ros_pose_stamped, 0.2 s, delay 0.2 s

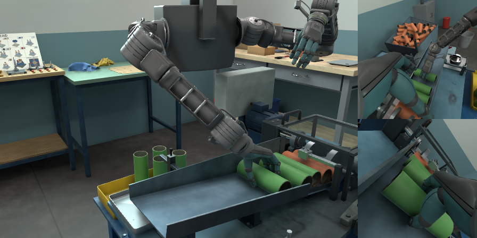R 563 -22 236, 18 17 -97, -24 96 12, 51, tips 14 13 124, 21 78 125, 5 80 126, -12 81 121. L 411 185 578, -25 -32 -91, -84 54 4, 96, tips 15 12 123, 21 -106 124, 4 -106 125, -13 -107 122. Base. Camera 1273 -561 739, -88 33 -33, 35 94 -1
right_pose: {position: {x: 0.5627, y: -0.0224, z: 0.2359}, orientation: {x: -0.114, y: 0.985, z: 0.075, w: 0.102}}
right_gripper: {position: 0.0506}
right_thumb: {thumb_x: 0.0142, thumb_y: 0.0134, thumb_z: 0.1242}
right_index: {index_x: 0.0206, index_y: 0.0785, index_z: 0.1253}
right_middle: {middle_x: 0.0046, middle_y: 0.0796, middle_z: 0.1257}
right_ring: {ring_x: -0.0123, ring_y: 0.0807, ring_z: 0.1211}
left_pose: {position: {x: 0.4108, y: 0.1846, z: 0.5784}, orientation: {x: 0.471, y: -0.858, z: 0.082, w: 0.190}}
left_gripper: {position: 0.0960}
left_thumb: {thumb_x: 0.0151, thumb_y: 0.0120, thumb_z: 0.1231}
left_index: {index_x: 0.0211, index_y: -0.1057, index_z: 0.1242}
left_middle: {middle_x: 0.0040, middle_y: -0.1063, middle_z: 0.1253}
left_ring: {ring_x: -0.0125, ring_y: -0.1068, ring_z: 0.1216}
base: {forward: 0.0000, left: 0.0000, turn_left: 0.000}

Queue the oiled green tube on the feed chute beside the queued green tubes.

right_pose: {position: {x: 0.5587, y: -0.0248, z: 0.2590}, orientation: {x: -0.111, y: 0.985, z: 0.086, w: 0.101}}
right_gripper: {position: 0.0751}
right_thumb: {thumb_x: 0.0146, thumb_y: -0.0022, thumb_z: 0.1242}
right_index: {index_x: 0.0202, index_y: 0.0942, index_z: 0.1253}
right_middle: {middle_x: 0.0039, middle_y: 0.0943, middle_z: 0.1249}
right_ring: {ring_x: -0.0124, ring_y: 0.0949, ring_z: 0.1211}
left_pose: {position: {x: 0.4107, y: 0.1846, z: 0.5786}, orientation: {x: 0.471, y: -0.858, z: 0.082, w: 0.190}}
